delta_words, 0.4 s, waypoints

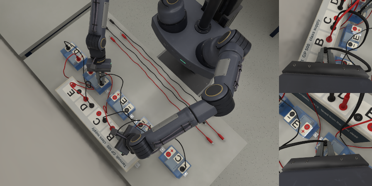R -192 1051 385, -1 86 -51, -100 0 2, 11. L -87 997 105, -43 87 25, 53 1 85, 11. Base. Camera 1131, 0 96 29, 100 0 0

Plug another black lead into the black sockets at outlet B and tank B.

R right 1 down 13 away 1 tipaway 2 close 11 L down 17 away 1 tipright 1 close 11 B500500500
